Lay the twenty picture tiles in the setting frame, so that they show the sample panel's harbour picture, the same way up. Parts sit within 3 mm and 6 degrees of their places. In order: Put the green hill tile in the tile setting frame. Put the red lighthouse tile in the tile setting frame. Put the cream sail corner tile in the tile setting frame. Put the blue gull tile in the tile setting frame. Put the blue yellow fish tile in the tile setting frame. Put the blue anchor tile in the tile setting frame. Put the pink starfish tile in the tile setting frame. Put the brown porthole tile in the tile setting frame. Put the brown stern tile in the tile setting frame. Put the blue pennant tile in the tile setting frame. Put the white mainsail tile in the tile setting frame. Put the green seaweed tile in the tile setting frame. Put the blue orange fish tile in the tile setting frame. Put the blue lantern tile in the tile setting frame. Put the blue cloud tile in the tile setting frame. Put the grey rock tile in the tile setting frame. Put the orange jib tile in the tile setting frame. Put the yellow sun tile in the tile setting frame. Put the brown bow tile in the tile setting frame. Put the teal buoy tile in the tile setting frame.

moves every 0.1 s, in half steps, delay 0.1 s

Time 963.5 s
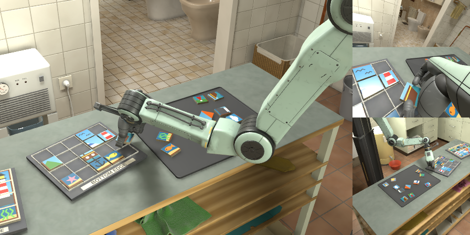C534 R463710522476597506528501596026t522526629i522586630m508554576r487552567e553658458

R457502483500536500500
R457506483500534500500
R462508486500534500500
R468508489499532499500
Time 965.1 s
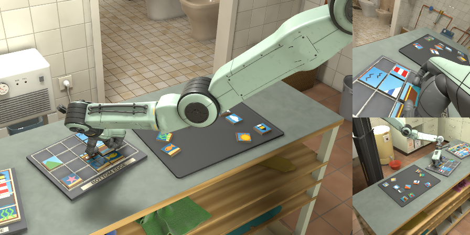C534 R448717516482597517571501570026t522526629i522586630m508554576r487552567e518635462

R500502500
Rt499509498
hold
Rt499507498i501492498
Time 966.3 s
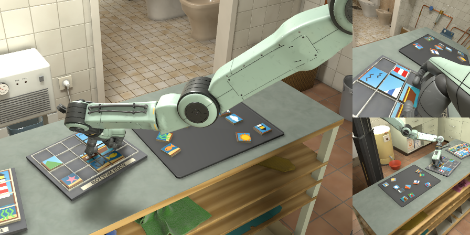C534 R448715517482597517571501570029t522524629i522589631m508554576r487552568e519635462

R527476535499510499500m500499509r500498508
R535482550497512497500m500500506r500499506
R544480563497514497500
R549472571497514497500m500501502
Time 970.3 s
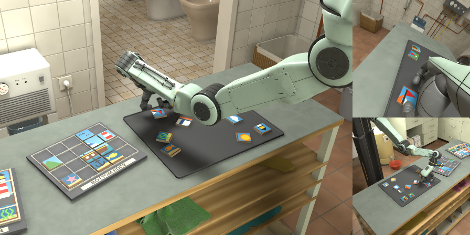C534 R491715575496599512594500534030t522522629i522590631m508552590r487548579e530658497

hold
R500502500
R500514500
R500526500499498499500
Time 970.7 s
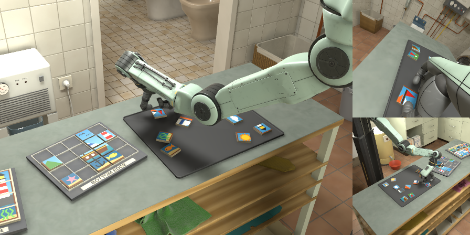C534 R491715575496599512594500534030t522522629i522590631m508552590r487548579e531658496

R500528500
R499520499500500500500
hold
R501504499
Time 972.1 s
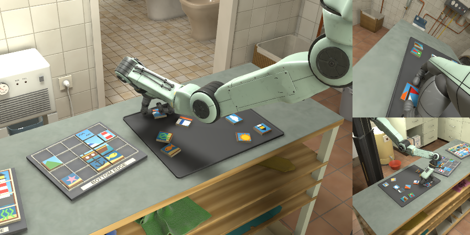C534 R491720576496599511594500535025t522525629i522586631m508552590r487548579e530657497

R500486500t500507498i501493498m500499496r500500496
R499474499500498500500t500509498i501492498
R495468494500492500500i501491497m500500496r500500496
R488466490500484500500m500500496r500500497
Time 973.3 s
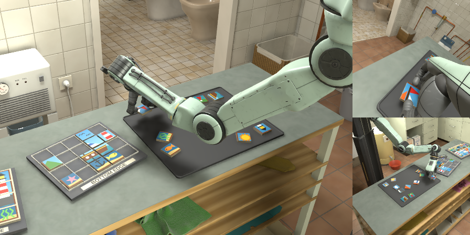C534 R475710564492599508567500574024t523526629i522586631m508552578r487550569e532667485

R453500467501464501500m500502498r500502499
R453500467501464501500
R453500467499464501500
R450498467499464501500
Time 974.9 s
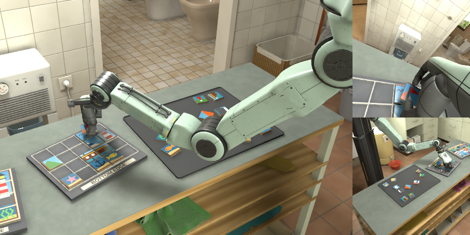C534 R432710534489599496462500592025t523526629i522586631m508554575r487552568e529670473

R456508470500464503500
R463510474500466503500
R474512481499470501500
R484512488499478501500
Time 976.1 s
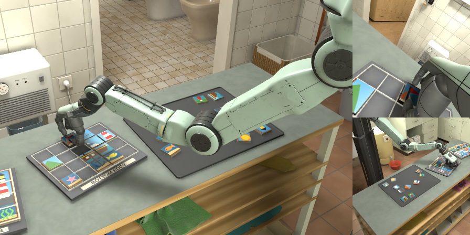C534 R419715525492599492430500571025t523526629i522586631m508554575r487552568e526667475

R501514499
hold
hold
R500500500501500499500t499509498i502490497
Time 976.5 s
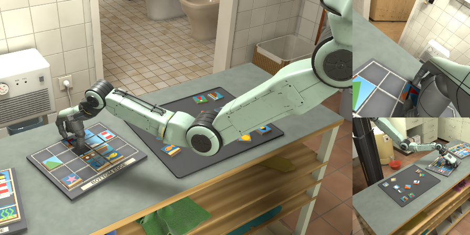C534 R419718525491599492430500571025t523526629i522586631m508554575r487552568e526667475

hold
hold
Rt500507498i501493498
R500498500t500502499i500498499
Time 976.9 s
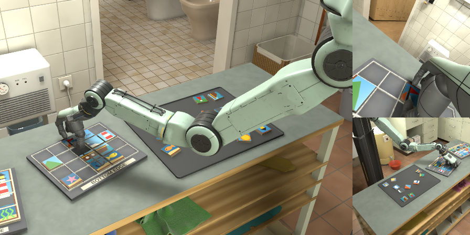C534 R419718525492599492430500571025t522525629i523586631m508554575r487552568e526667474

Rt501500500i499500500
R499496501t500499500i499501500
R500490500t500498500i500501500
R503480500i500502500
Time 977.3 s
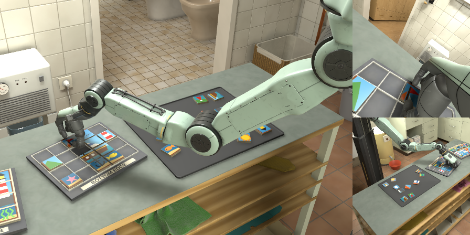C534 R419717525492599492430500571026t523525629i522587631m508554575r487552568e526667474

R515476505500508500500t500497500i500503500m500499505r500498504
R529476511500516500500t500498500m500498509r500499506
R546480517501522499500m500499510r500499506
R564484525502526496500i500501499m500500508r500499507
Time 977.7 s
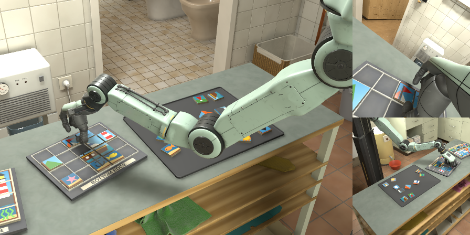C534 R424712527491599494436499577030t522522629i522590631m508552582r487551572e528669474

R579490530502528496500m500500505
R589494535502530496500m500500503r500498505
R595498535502530496500m500500502
R595500535502530496500
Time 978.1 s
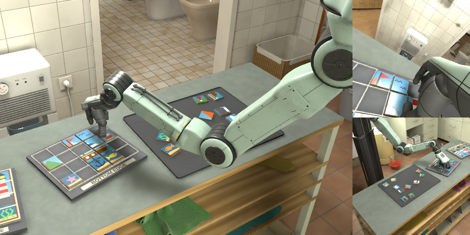C534 R442710534492600497454499589030t522522629i522590630m508552588r487549579e536675472

R593502536500530494500
R593502536500530494500
R593502536500530494500
R593502536500530494500
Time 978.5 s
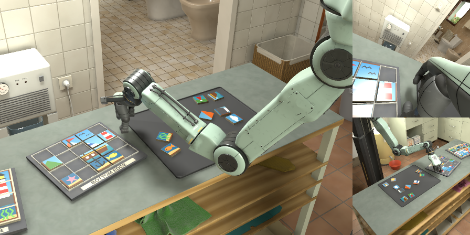C534 R463710542494600499476500597030t522522629i522590630m508553589r487548579e546681471

R593502536499530496500
R593500536499530496500
R593500536500530494500
R593502536500532494500
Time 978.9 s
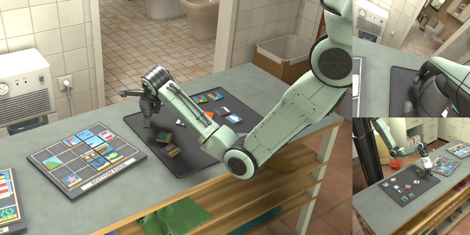C534 R483710550495600500498500600030t522522629i522590630m508553589r487548579e554684471

R593506536500530494500
R593510536500530494500
R584516532499530496500
R572522528499530496500
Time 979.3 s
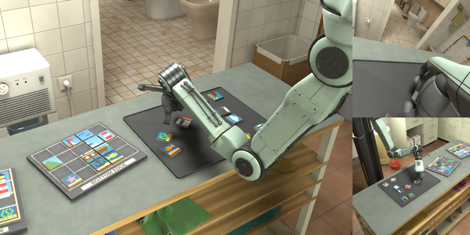C534 R504711557498600500522500598030t522522629i522590630m508553589r487548579e560686472

R553526522500524497500
R535526514500518497500
R517524506500510497500
R504522502
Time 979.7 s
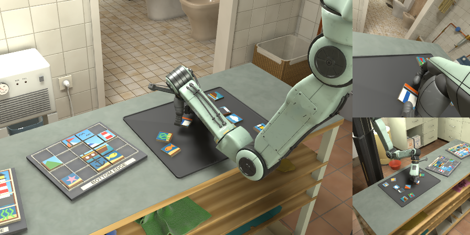C534 R515717562500600500538501593030t522522629i522590630m508553589r487548579e563687472

R500518500
R499512499
hold
hold
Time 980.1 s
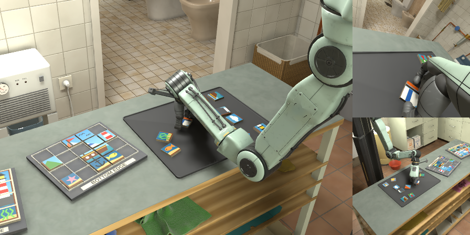C534 R515720562500600500538500593030t522522629i522590630m508553589r487548579e563687472

hold
R499500501t500504499i500496500
R497500503t500505499i500495500
hold
Rt500503500i501495500
Rt500501500i500498500
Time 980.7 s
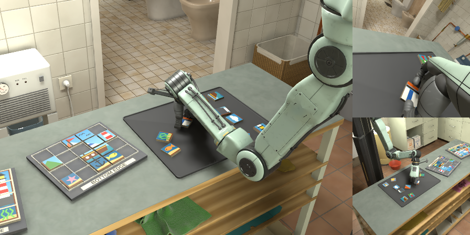C534 R514720562500600500538500593025t522525629i522586631m508553589r487548579e563687472

R500498500t500504499i501496499m500500497r500500498
R500488500t500508498i501493497m500500496r500500496
R500474500i501492497
R494466497500492500500t500509498i501491497m500500496r500500496
R488466492500482500500m500500496r500500497
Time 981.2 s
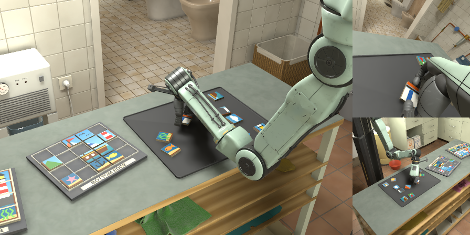C534 R514716562500600500537500593025t522525629i522586630m508553585r487548576e563687472

R478470488500472500500r500500497
R471478483500466500500m500500496r500501497
R465488480500464500500
R461494479500462500500m500500496r500501497
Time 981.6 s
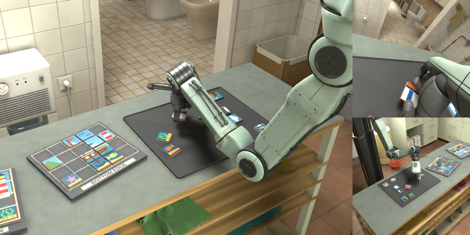C534 R509711559500600500516500599025t522525629i522586630m508553581r487549572e563687472

R458496478500462500500
R457498477500464500500m500501497r500501497
R457500477499464501500
R459500476499464501500
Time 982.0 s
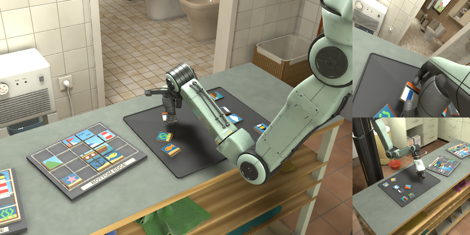C534 R499710554501600500487500599025t522525629i522586630m508553577r487550569e563688470

R460500477499464501500r500502499
R460500477500462503500
R458498478501462501500
R458498478500464500500
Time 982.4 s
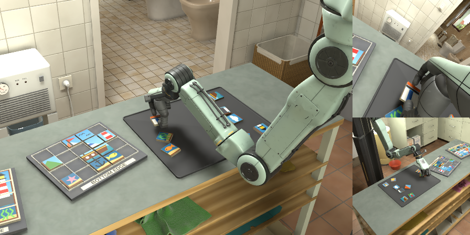C534 R490710549501600500459500591025t522525629i522586630m508554576r487552567e563688469

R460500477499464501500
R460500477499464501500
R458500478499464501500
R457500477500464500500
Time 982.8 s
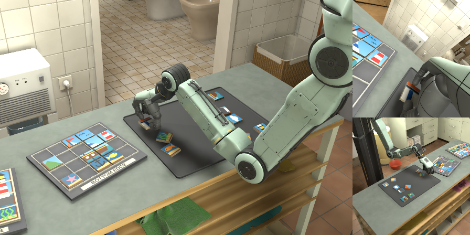C534 R481710544501600500435500576025t522525629i522586630m508554576r487552567e562687470

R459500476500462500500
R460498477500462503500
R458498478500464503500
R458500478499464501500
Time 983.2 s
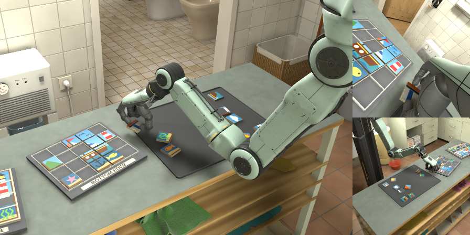C534 R471710539501600501416500554025t522525629i522586630m508554576r487552567e558686472

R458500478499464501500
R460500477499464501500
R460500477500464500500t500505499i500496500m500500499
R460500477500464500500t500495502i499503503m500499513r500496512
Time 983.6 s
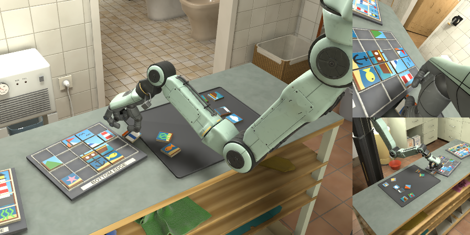C534 R462710534500600501404500528012t523534627i524578628m508554576r487552567e554683476

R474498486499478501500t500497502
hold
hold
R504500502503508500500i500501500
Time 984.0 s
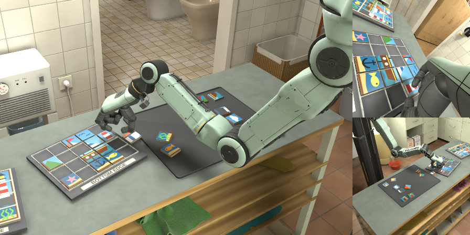C534 R457710531500600500401500515016t522532629i523581631m508553589r487548579e550680478

R507500502504516499500t500496500i500504500
R513502505507524499500t499492501i499507499
R518502508509530498500t499491500i499508499
R521502508510532496500i499506500
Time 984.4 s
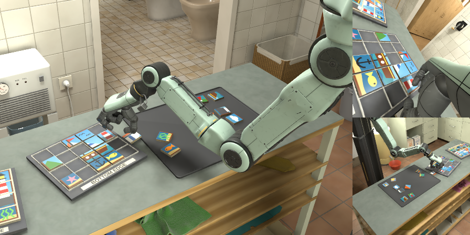C534 R460710532501600504404500529023t522527630i522586630m508553589r487548579e551682475

R521502511510534496500
R522504512509534495500
R522504512509532495500
R521504511509532495500
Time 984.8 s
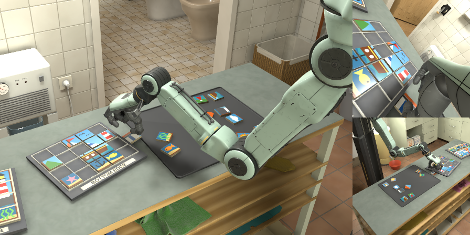C534 R465711535506599510415500553030t521522629i522590631m508553589r487548579e554684471

R518502508509532495500
R511500506506526495500
R507502505504520496500
hold
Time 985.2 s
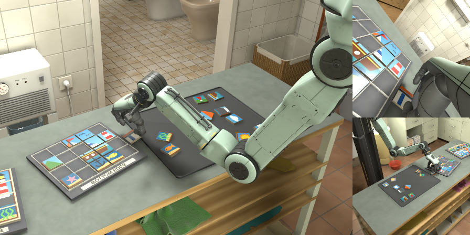C534 R468711537512598513429500570030t521522629i522590631m508553589r487548579e554685468

hold
hold
R501516501496504498500
R501534501492506500500
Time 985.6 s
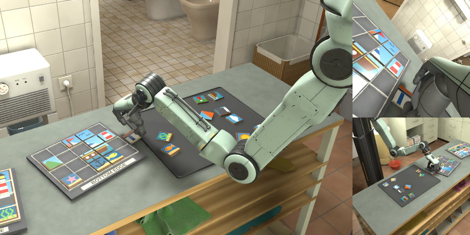C534 R469712537513598513431500572030t521522629i522590631m508553589r487548579e553685468

R501534501
R500524500
R500516500500500500500
R501514499
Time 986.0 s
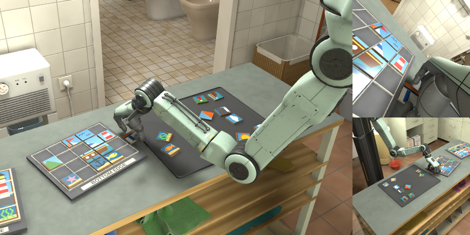C534 R469718537514599509432503574030t521522629i522590631m508553589r487548579e554685468

R500510500
hold
hold
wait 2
Rt500502500i500498500
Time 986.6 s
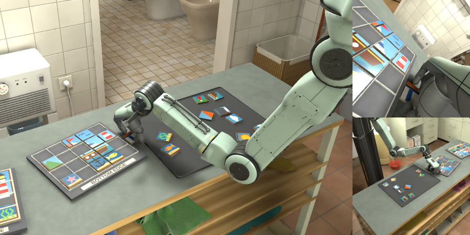C534 R469720537514599509432503574030t521522629i522590631m508553589r487548579e554685467

R499500499t501505500i501495500
hold
Ri501495500
Rt500500499i500499499
Rt500503498i500496498m500500499r500500499
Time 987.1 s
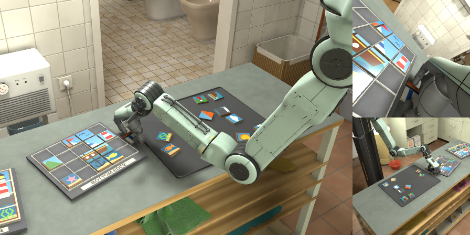C534 R469720537514599509432503574025t522525629i523586631m508553589r487548579e554685467

Rt500507498i501494498m500500496r500500497
Rt500509498i501492498r500500496
Rm500500496
Ri501491497m500500496r500500497
